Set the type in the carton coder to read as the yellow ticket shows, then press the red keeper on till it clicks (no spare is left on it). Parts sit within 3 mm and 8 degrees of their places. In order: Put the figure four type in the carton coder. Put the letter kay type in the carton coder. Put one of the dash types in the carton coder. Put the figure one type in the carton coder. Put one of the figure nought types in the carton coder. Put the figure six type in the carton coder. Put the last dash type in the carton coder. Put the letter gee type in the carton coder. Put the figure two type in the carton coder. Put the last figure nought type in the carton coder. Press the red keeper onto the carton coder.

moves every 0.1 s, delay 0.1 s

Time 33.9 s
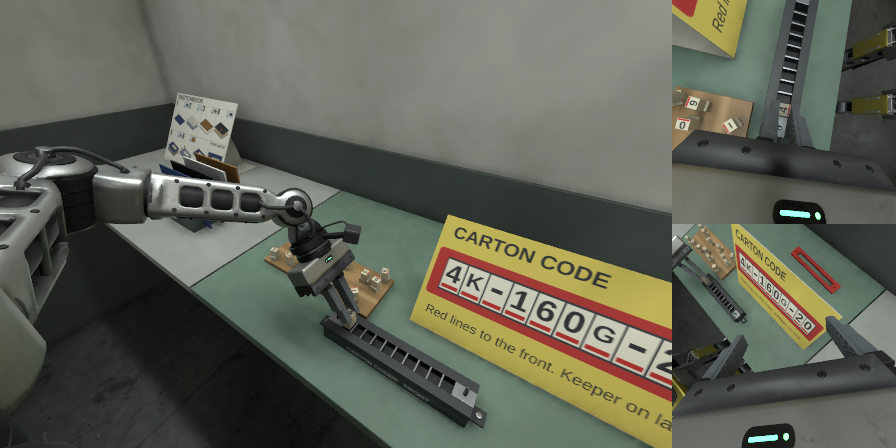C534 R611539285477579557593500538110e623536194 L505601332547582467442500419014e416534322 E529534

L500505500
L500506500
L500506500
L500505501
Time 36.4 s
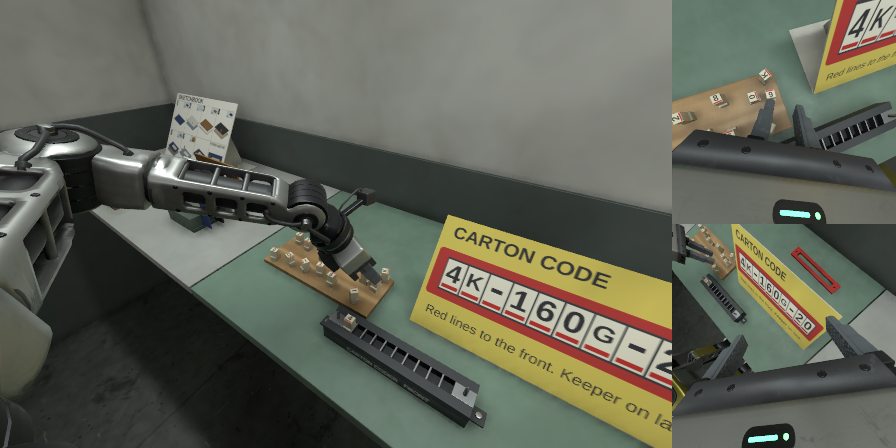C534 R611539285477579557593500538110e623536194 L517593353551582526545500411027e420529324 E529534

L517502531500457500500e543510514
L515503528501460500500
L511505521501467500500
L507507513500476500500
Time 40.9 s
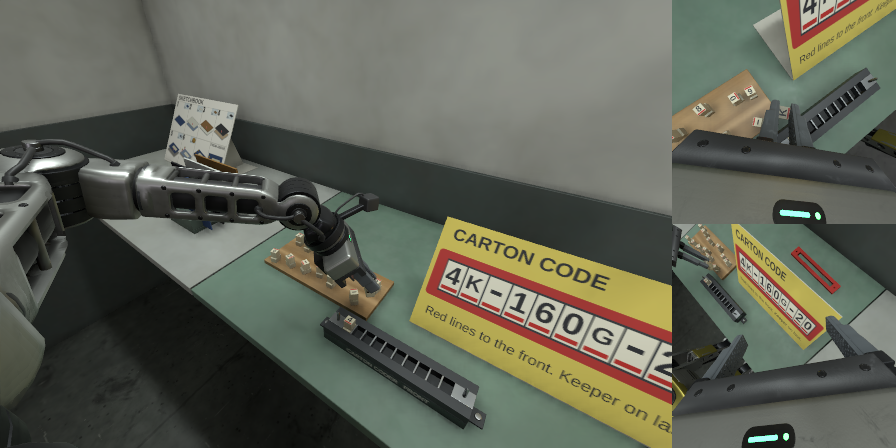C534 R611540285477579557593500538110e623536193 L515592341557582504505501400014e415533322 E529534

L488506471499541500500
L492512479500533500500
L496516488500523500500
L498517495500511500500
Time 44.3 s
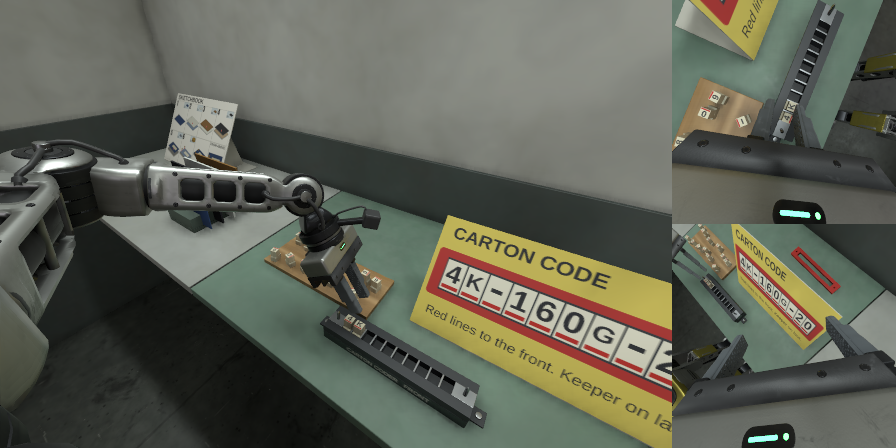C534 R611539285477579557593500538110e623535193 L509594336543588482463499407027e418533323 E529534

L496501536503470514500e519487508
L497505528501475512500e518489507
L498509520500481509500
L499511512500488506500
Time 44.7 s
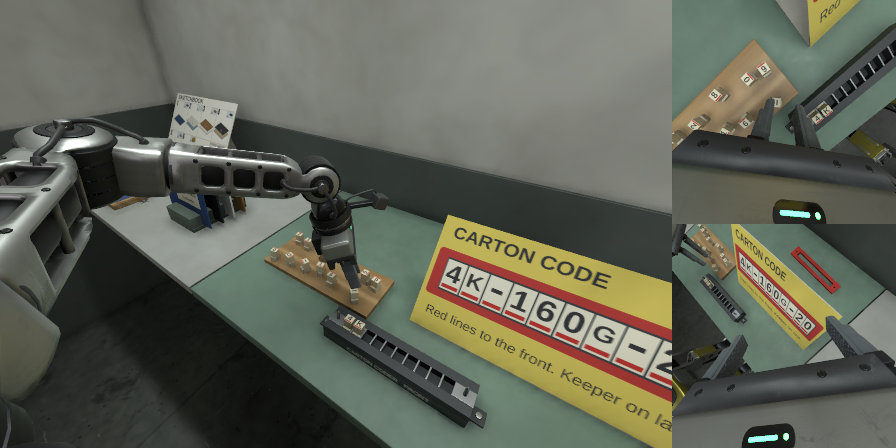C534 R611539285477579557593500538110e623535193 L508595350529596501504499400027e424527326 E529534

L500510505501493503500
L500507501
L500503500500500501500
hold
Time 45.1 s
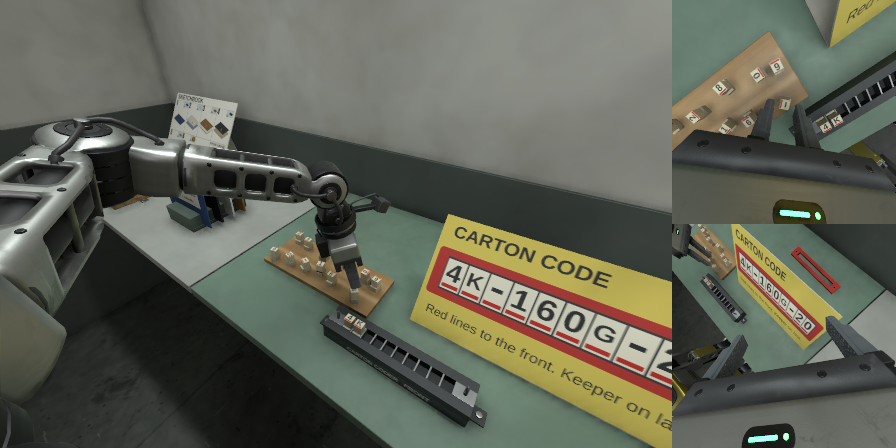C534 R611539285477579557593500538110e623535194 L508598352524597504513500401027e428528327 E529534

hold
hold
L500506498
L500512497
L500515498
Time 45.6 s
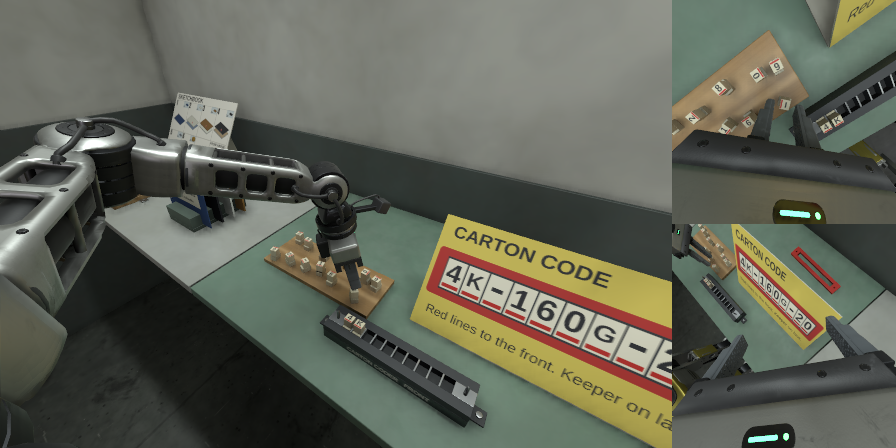C534 R611539285477579557593500538110e623535194 L508600351524597503513500401027e428529328 E529534

L500516500
L500513500
L500509500
L500505500
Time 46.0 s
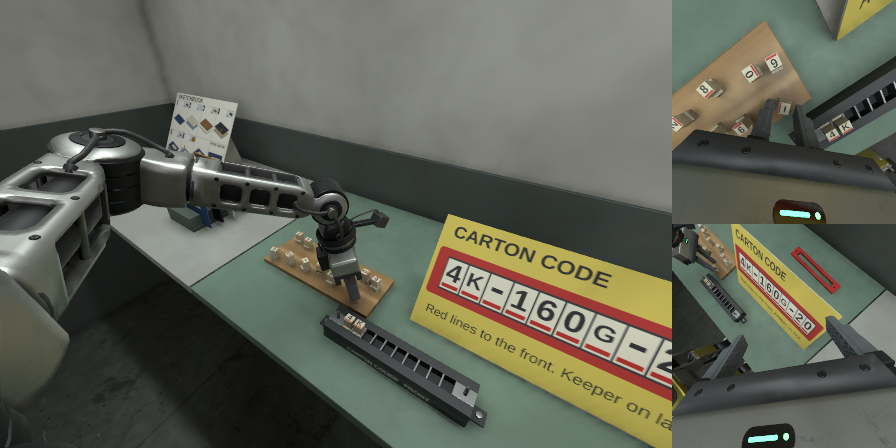C534 R611539285477579557593500538110e623535194 L508606351524597503513500401027e429531328 E529534

hold
L500501500
hold
hold
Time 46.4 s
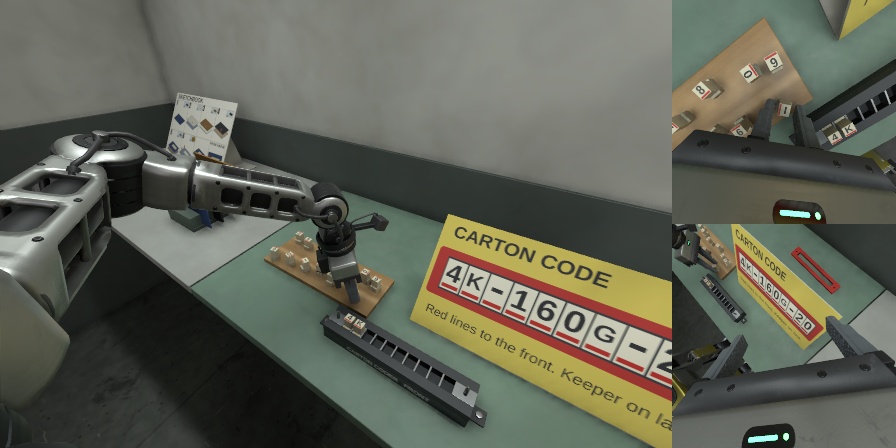C534 R611539285477579557593500538110e623535194 L508607351524597503513500401027e429531328 E529534

hold
L500499500500500500483
hold
hold
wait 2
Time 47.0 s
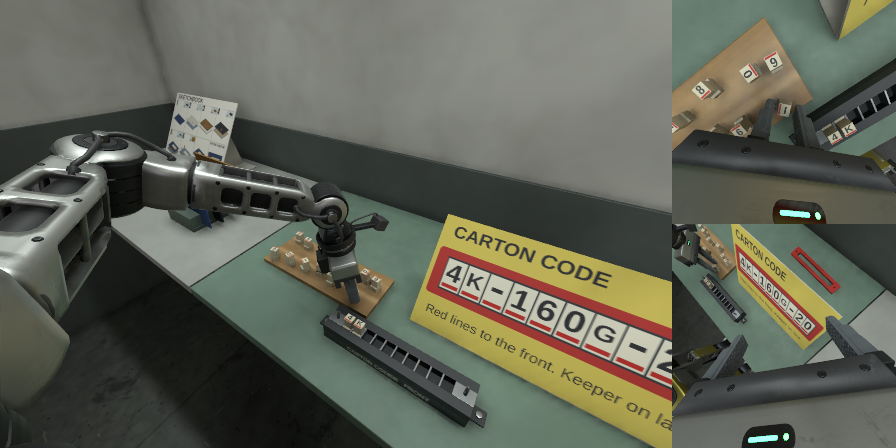C534 R611539285477579557593500538110e623535194 L507607351524597503513500401027e429531328 E529534

hold
L500496500
L500488500
L500478500500496500500
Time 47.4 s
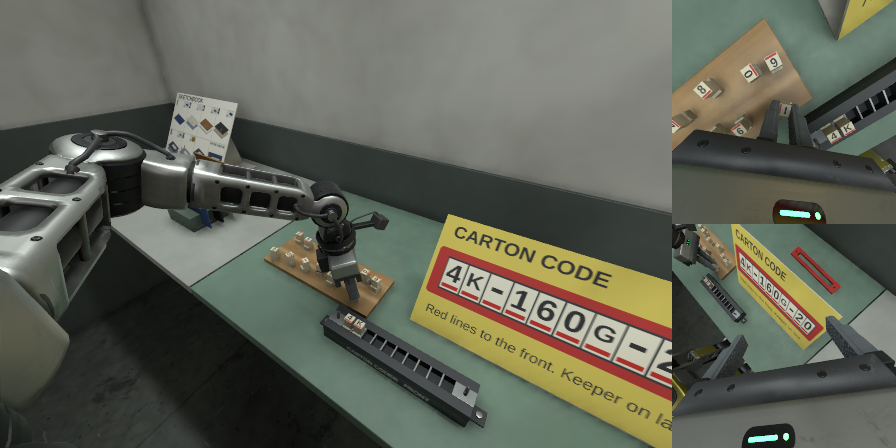C534 R611539285477579557593500538110e623535194 L507606351524597503513500401014e429531328 E529534

L500469498500489500500
L501470494500478500500
L503479489500465500500e500484499
L504489485500457500500
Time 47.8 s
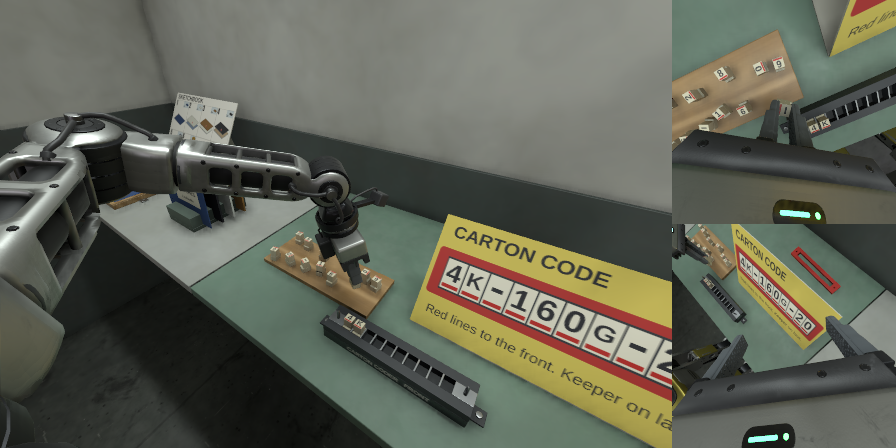C534 R611539285477579557593500538110e623535194 L508594349522597509537500407014e427526327 E529534

L504495483499455500500
L503499482499455500500
L504500482500455500500
L504500482500454500500e525494505
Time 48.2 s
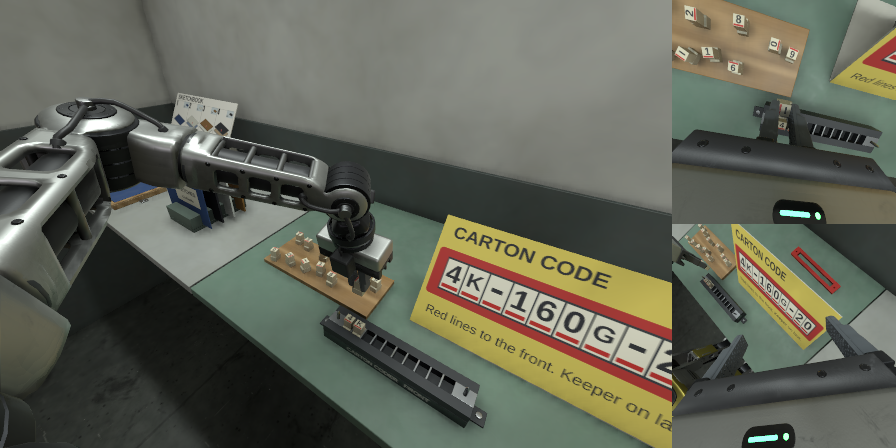C534 R611539285477579557593500538110e623535193 L509592342512597521587500452014e432523328 E529534

L504500481500454500500e528493504
L503500481500455500500
L503501482499455500500
L504501483499454500500
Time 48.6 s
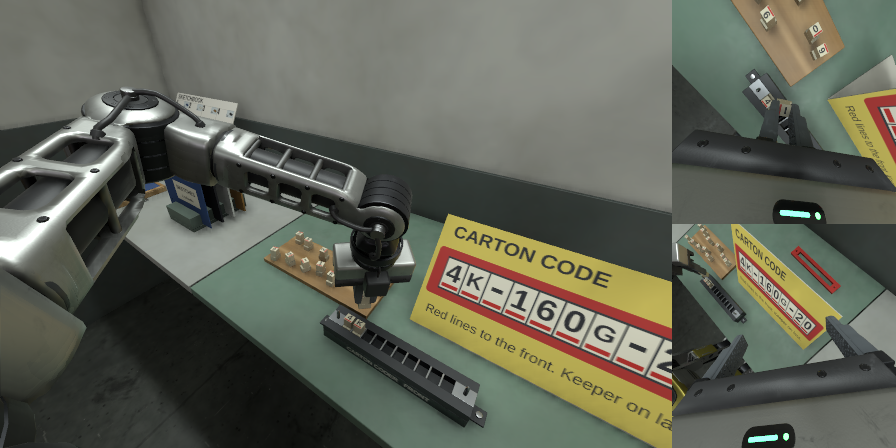C534 R611539285477579557593500538110e623535194 L511592333495597524598500518014e443520330 E529534

L504504483500454500500
L502508486500460500500
L501512491500470500500
L501515496500481500500
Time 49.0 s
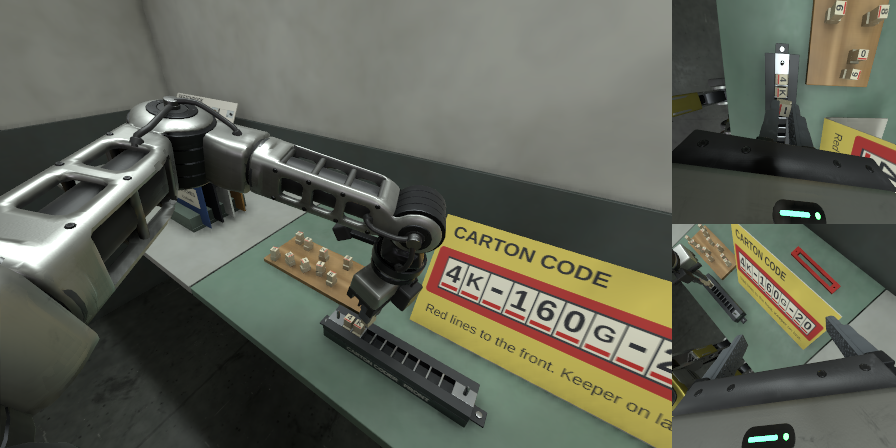C534 R611539285477579557593500538110e623535194 L512594327482597516568500573014e453523331 E529534

L500516499500491500500e506504500
L500513500e503502500
L501507500e499503501
Re500497500 L500503500
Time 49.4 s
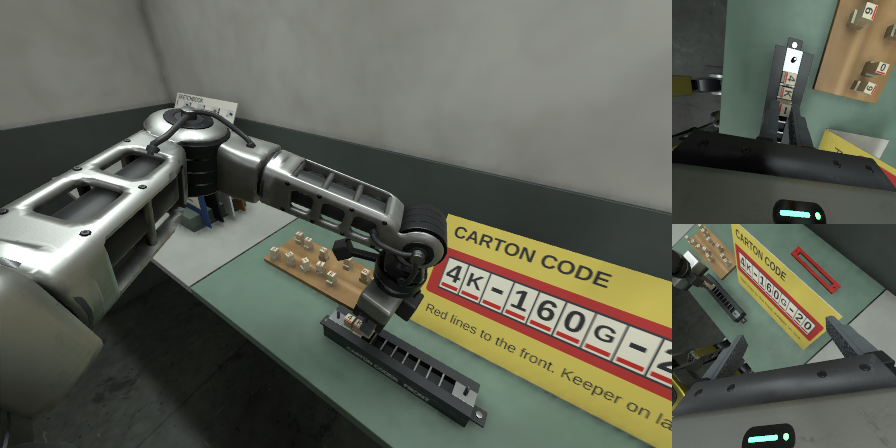C534 R611539285477579557593500538110e623535194 L513600326480597514558500581014e456525331 E529534

hold
hold
hold
hold
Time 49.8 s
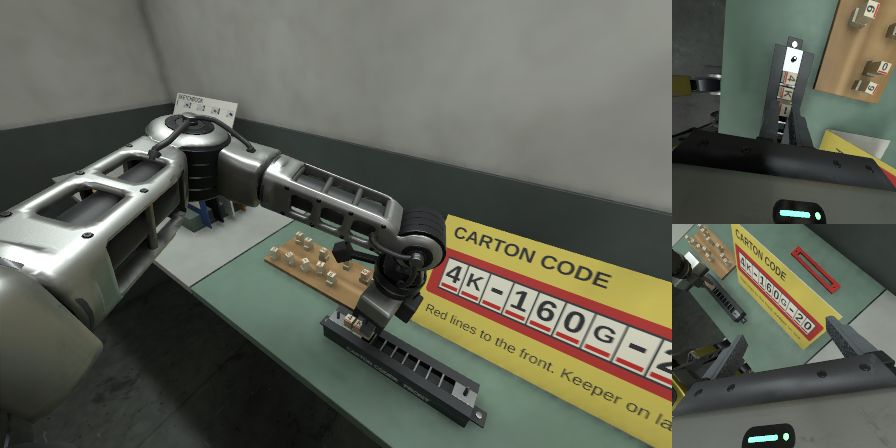C534 R611539285477579557593500538110e623535193 L513601326480597514559500581014e455527331 E529534

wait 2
L500501499
L501502499
L501504499
L500505500
L499506500
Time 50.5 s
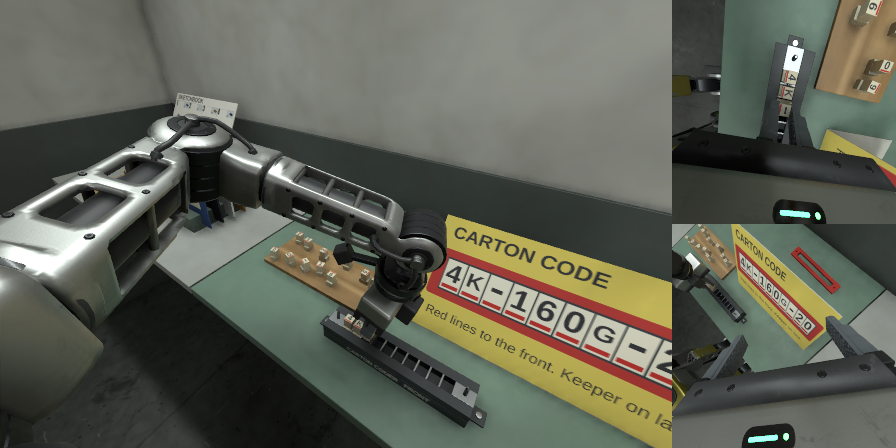C534 R611539285477579557593500538110e623535193 L513602326480597514559500581014e456527331 E529534

L500506500
L500506500
L500505500
L500504500
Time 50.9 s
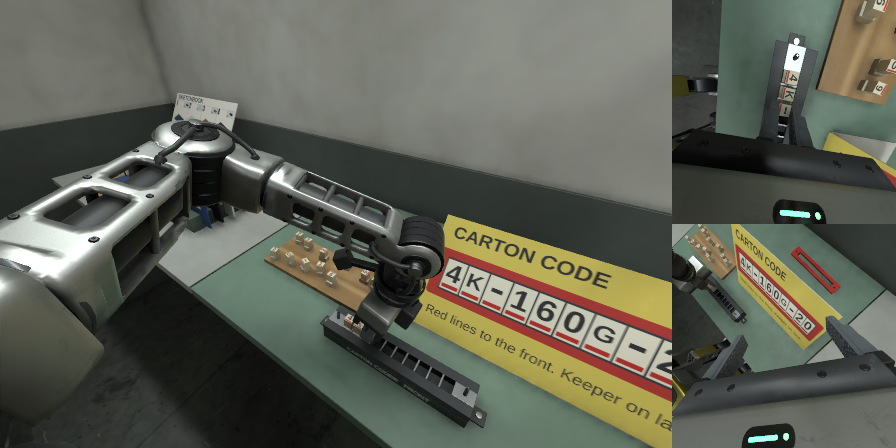C534 R611539285477579557593500538110e623535193 L513605326480597514559500581014e456529331 E529534

hold
L500501500
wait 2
L500501500500500500513
hold
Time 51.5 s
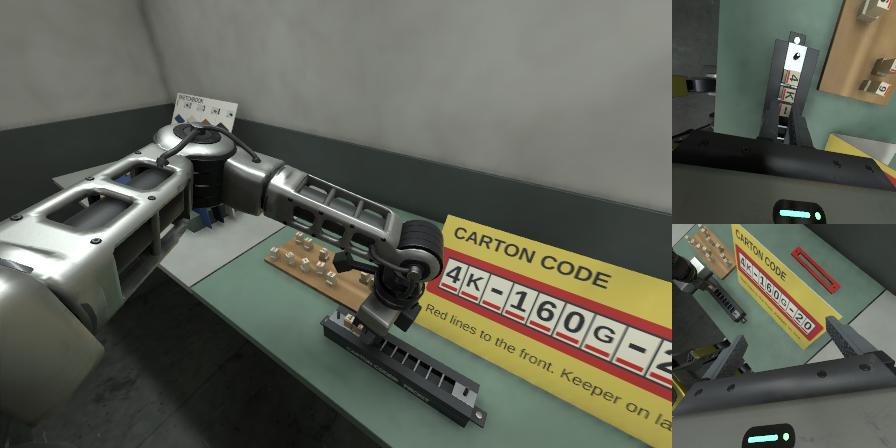C534 R611539285477579557593500538110e623535193 L513605326480597514559500581014e456529331 E529534

hold
hold
L500495500
L500488500
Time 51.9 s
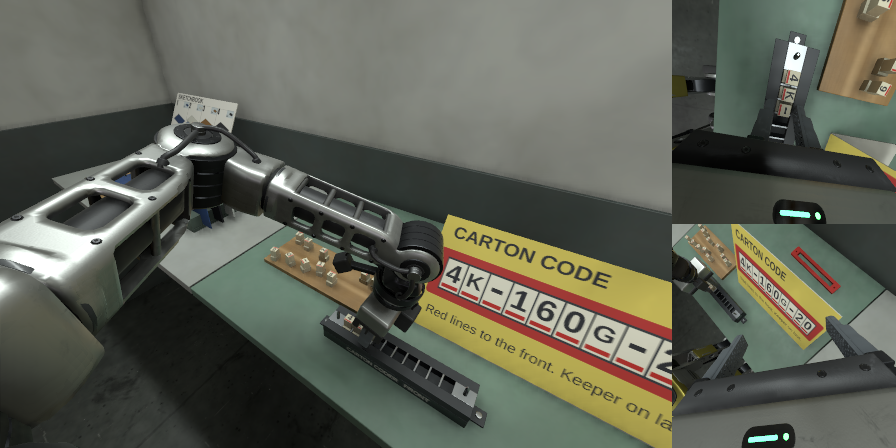C534 R611539285477579557593500538110e623535193 L513605326480597514559500581027e456529331 E529534

L499481502500507500500e497486499
L497476506501519501500
L495478511503530502500
L492485518504538503500
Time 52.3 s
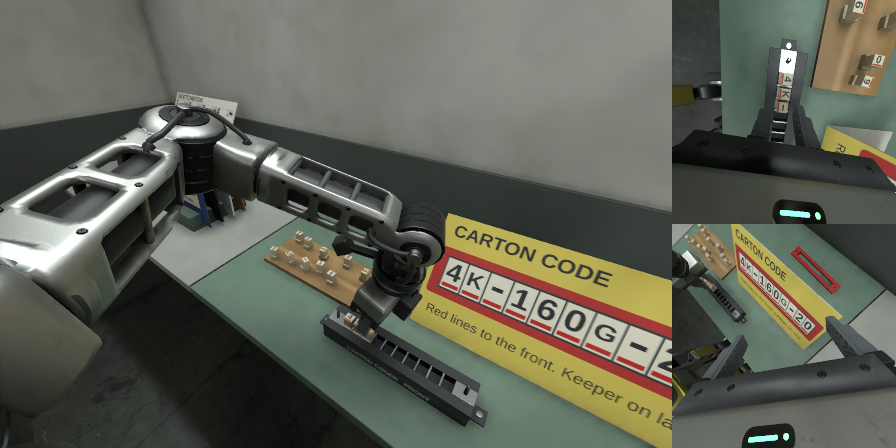C534 R611538285477579557593500538110e623535194 L512596328483597519573500568027e452522331 E529534

L489492523505543503500
L488496526506544502500e468492497
L487498526506544501500
L487499526506544500500
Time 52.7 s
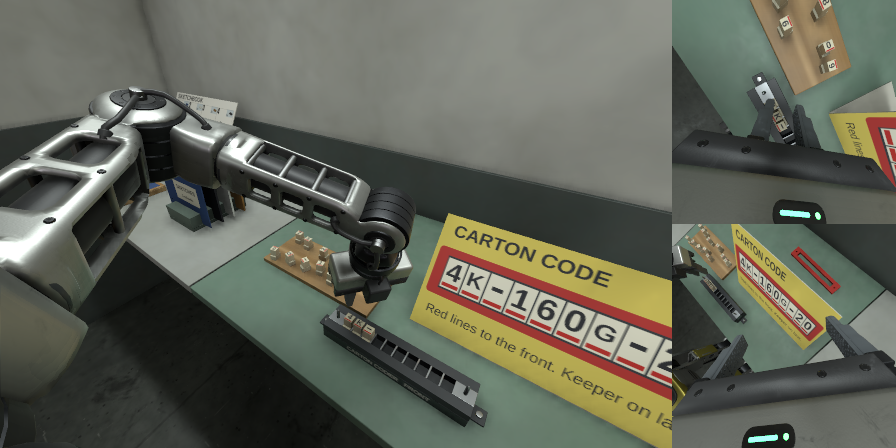C534 R611539285477579557593500538110e623535193 L508593337494594532598500518027e443520330 E529534

L487501526506545499500
L488500527505545498500e452504484
L488500525505542498500e458503483
L490500522504537497500
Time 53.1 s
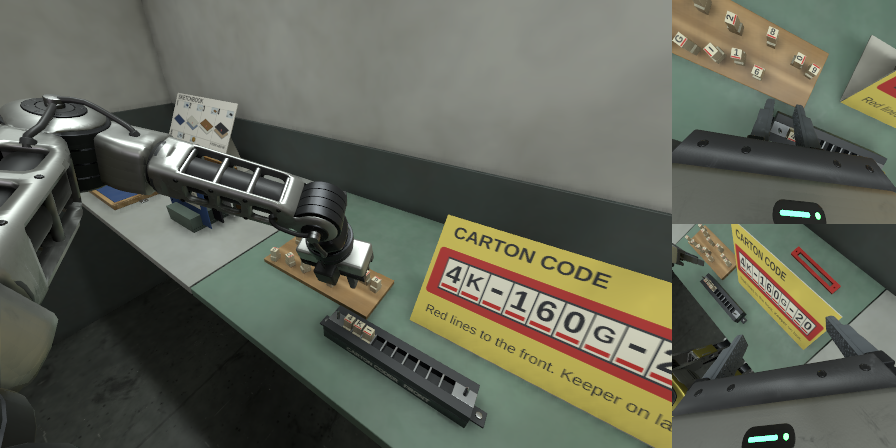C534 R611539285477579557593500538110e623535193 L502593348520591535588499452027e422521325 E529534

L491500520503534497500
L491500518503532497500
L492500518502530497500
L492501518502529497500
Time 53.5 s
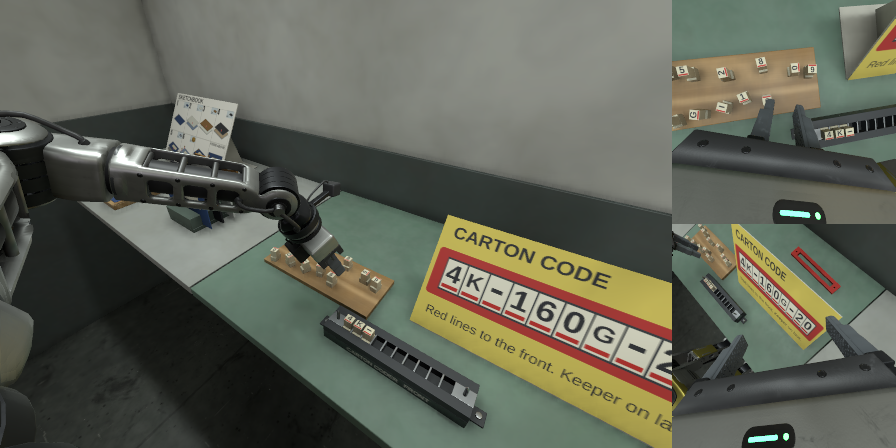C534 R611539285477579557593500538110e623535193 L498593357541588524551499414027e411524319 E529534

L492501517502530496500e498514500
L492502517501531496500e504520504
Re500502503 L492503517501532496500e512522508
L494505514500531496500e518518510
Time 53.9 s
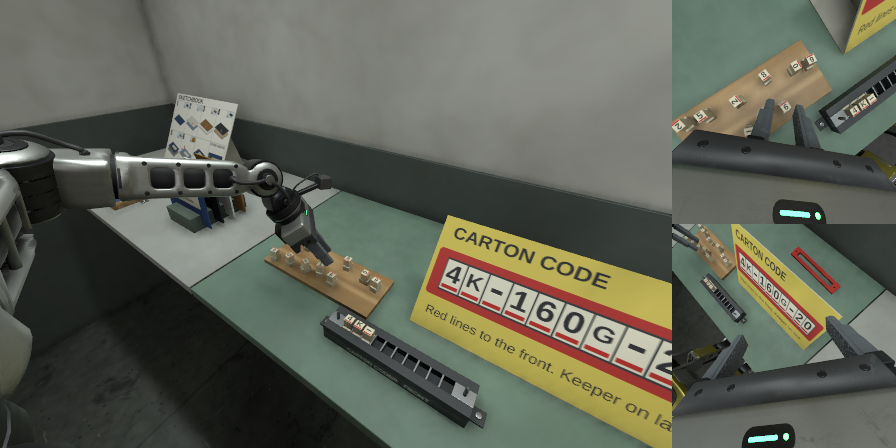C534 R611539285477579557593500538110e623535193 L494594366552585504509499400027e411530319 E529534

L495506511500528497500
L497506507500521497500
L498507503500514498500
L499505501500508499500
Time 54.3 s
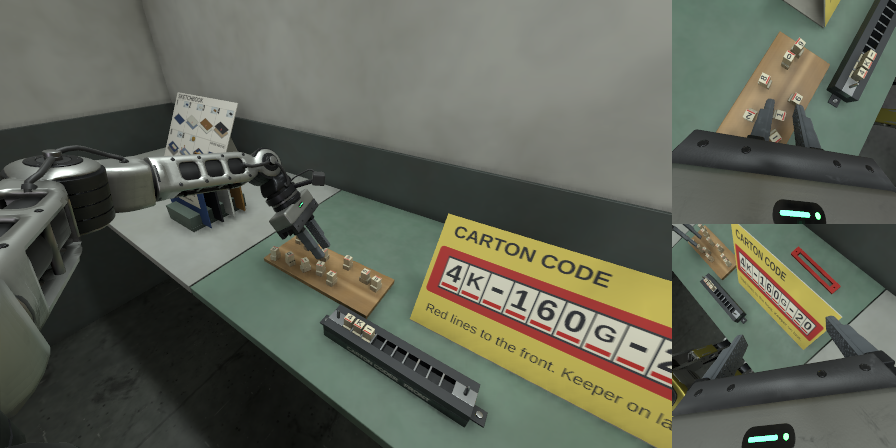C534 R611538285477579557593500538110e623535194 L491596370554582482469500405027e419536324 E529534

L500502501500504500500
hold
hold
hold
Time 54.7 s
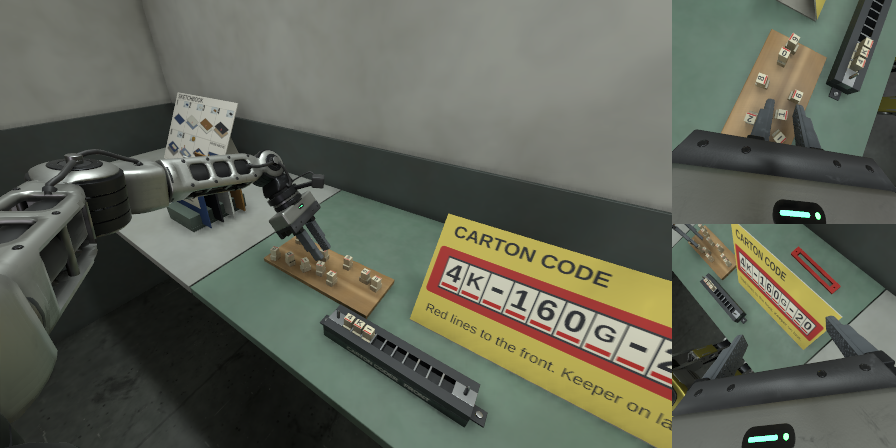C534 R611538285477579557593500538110e623535194 L491597371553582477461500408027e422537325 E529534

L499507499
L499513498
L499516499
L500516500
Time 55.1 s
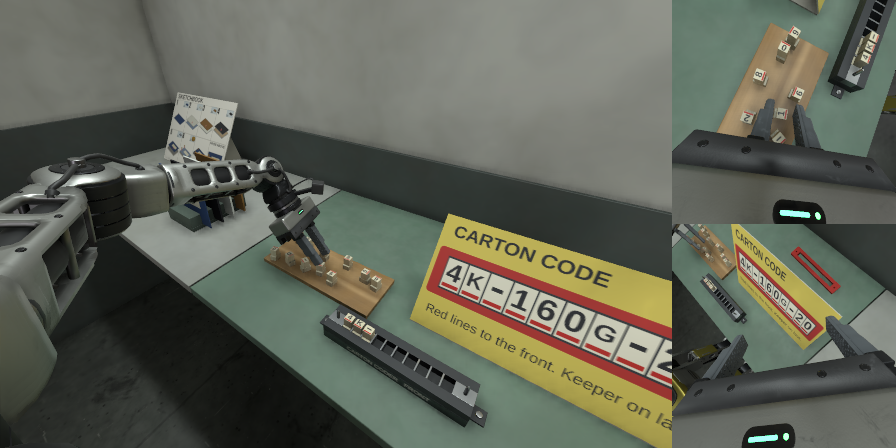C534 R611538285477579557593500538110e623535194 L491602370553582477461500408027e422539325 E529534

L500514500
L500509500
L500505500
hold
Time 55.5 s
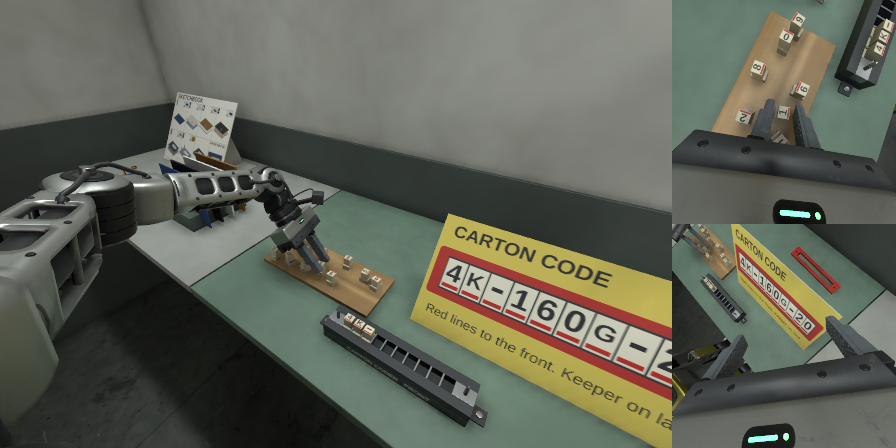C534 R611538285477579557593500538110e623535194 L491606370553582477461500408027e423541325 E529534

hold
L500500500
hold
hold
L500500500500500500483
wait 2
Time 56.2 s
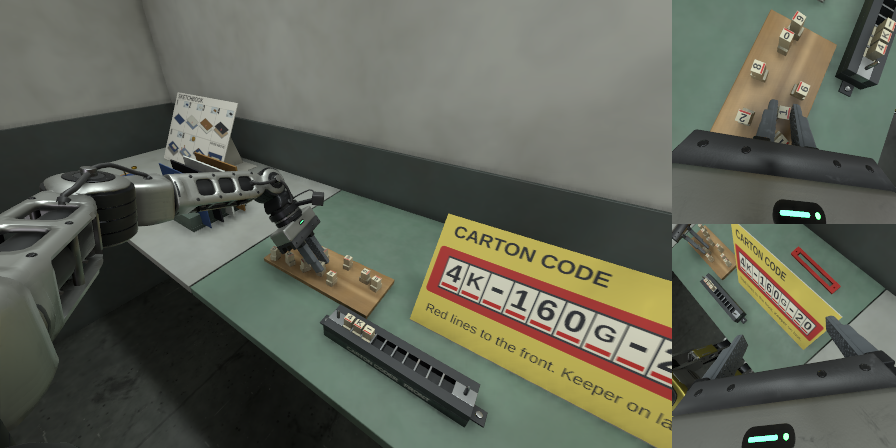C534 R611538285477579557593500538110e623535194 L491606370553582477461500408014e423541325 E529534

hold
L500496500
L500489500
L501479499
L502469497500501500500
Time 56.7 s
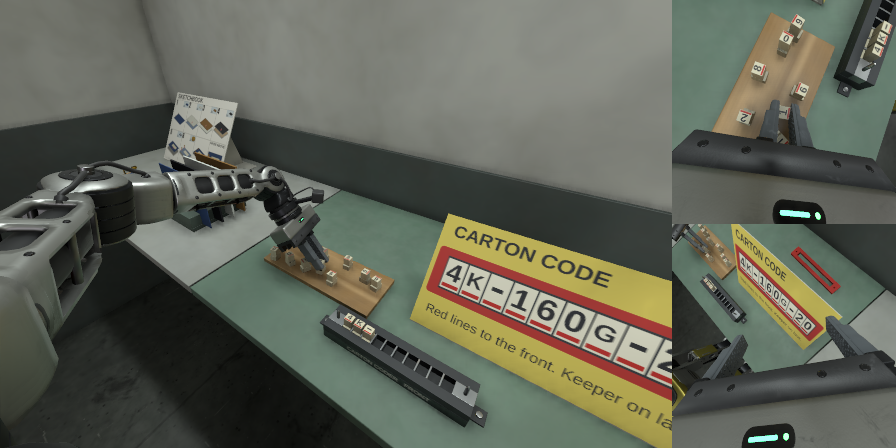C534 R611538285477579557593500538110e623535194 L491604370553582477461500408014e423540325 E529534

L508468486500503500500
L517477468500505500500
L524488456500506500500
L527495452500506500500
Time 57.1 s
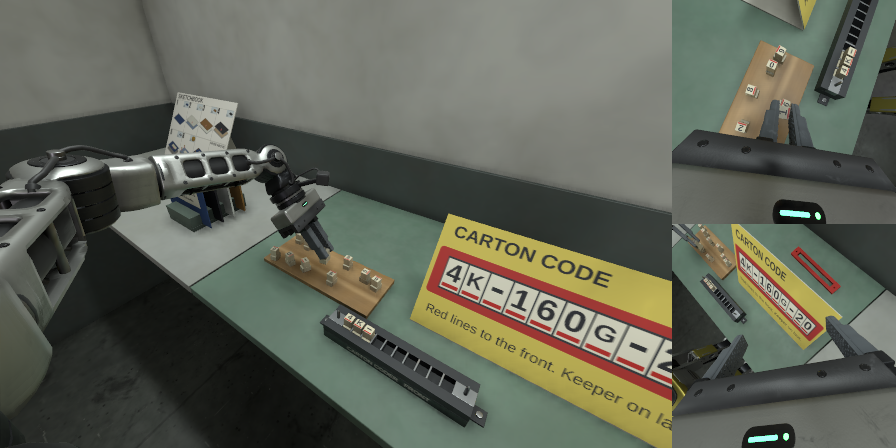C534 R611538285477579557593500538110e623535194 L495592363551582476457500410014e419535324 E529534

L527499451499506500500e498495499
L527500451499506499500
L527500451500506499500
L527502451500506500500
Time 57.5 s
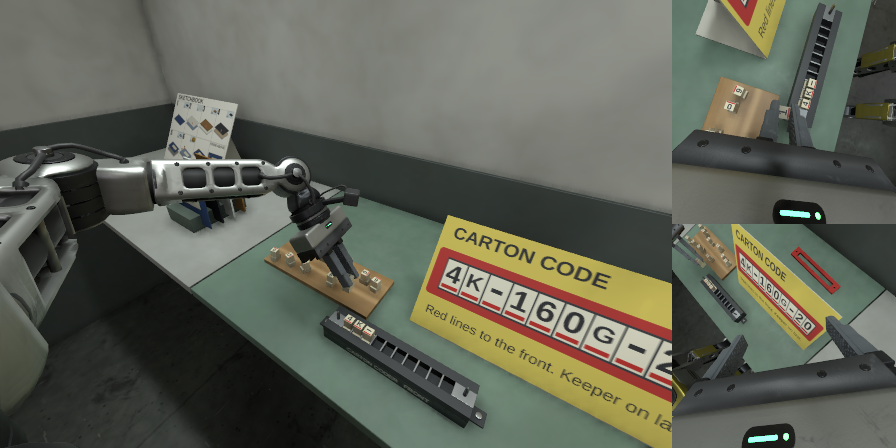C534 R611539285477579557593500538110e623535193 L509592339549582470448500415014e418535324 E529534

L523506459500505500500
L516513471499504500500
L509517484499503500500
L503516494
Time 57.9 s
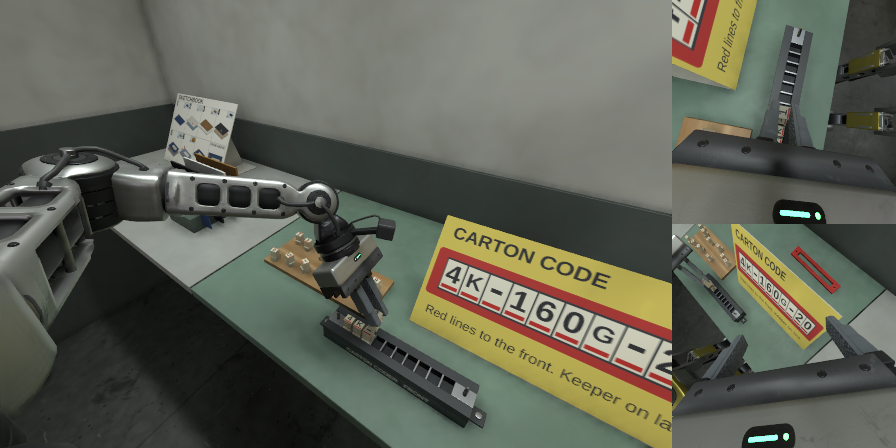C534 R611539285477579557593500538110e623535193 L517595324547582467443500418014e422536325 E529534

L501511499
L500506501
L500503501
hold
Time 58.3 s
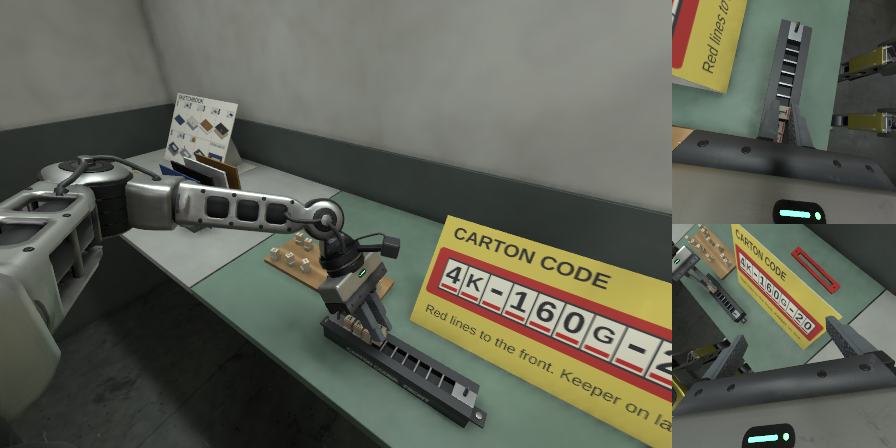C534 R611539285477579557593500538110e623535193 L518600322546582466442499419014e424538326 E529534

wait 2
L500501500
L500502501
L500504501
L500505500
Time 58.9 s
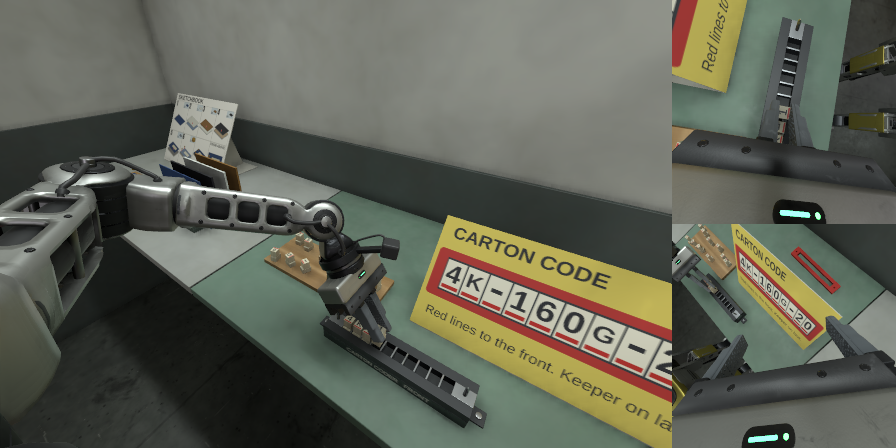C534 R611539285477579557593500538110e623535193 L518601323546582466442500419014e424538326 E529534

L500505500e502498501
L500506500
L500505500
L500506500
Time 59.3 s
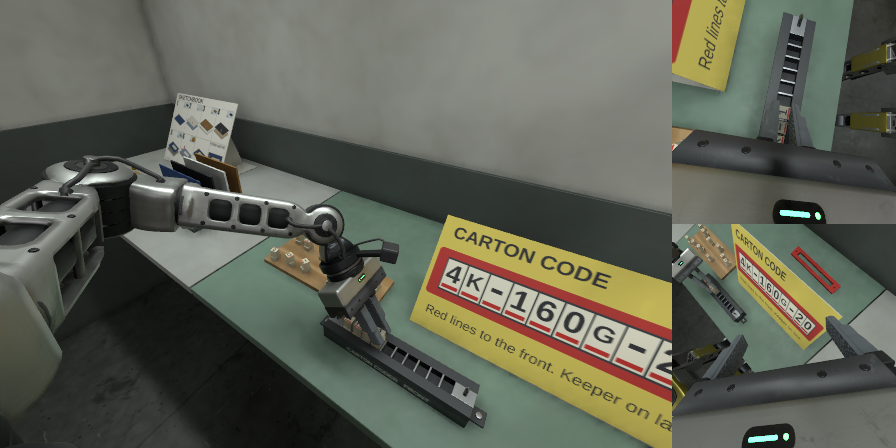C534 R611539285477579557593500538110e623535193 L518603323546582466442500419014e425538326 E529534

L500505500
L500504500
hold
hold
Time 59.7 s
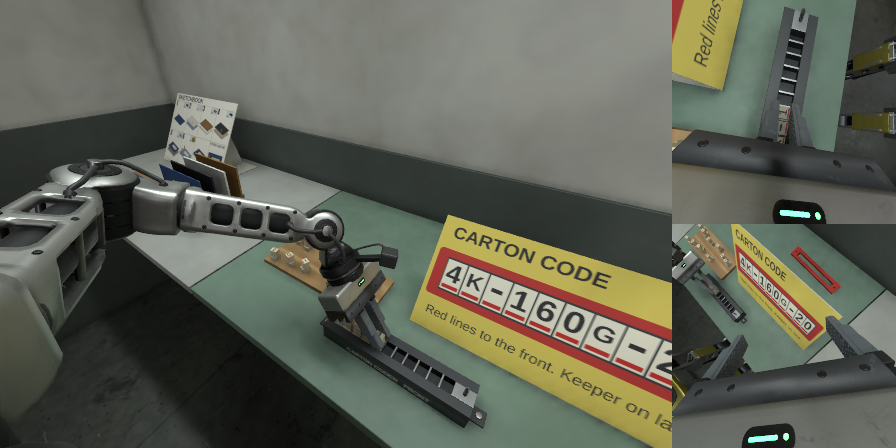C534 R611539285477579557593500538110e623535193 L518605323546582466442500419014e425539326 E529534

L500500500500500500513
hold
hold
hold
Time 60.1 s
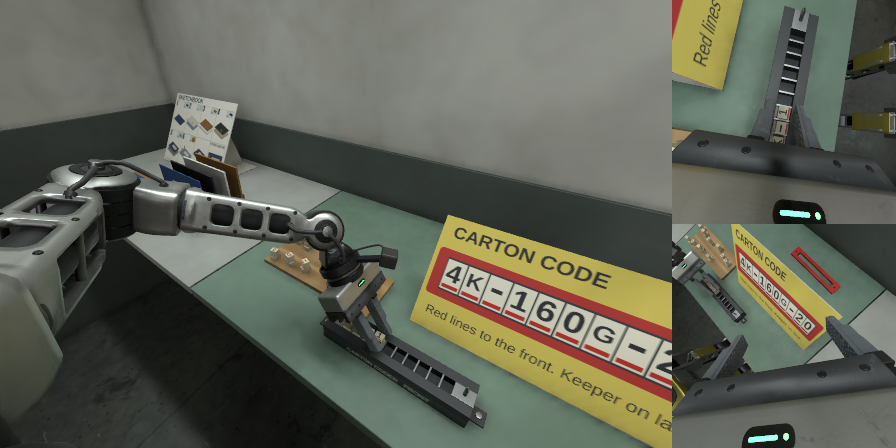C534 R611539285477579557593500538110e623535193 L518605323546582466442500419027e425539326 E529534

hold
L500494500
L500487500
L500481502501492500500
L500478505501480501500
